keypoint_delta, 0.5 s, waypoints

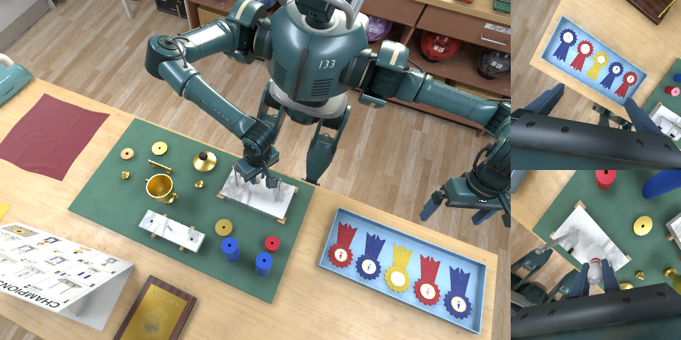R 9 819 384, -1 100 0, -81 -1 -59, 21. L 456 690 223, -2 98 -21, -100 -1 7, 110. Base. Camera 984, 1 90 45, 100 -1 0

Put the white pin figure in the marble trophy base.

R500512500483500488516500512 L500500500 B500500500
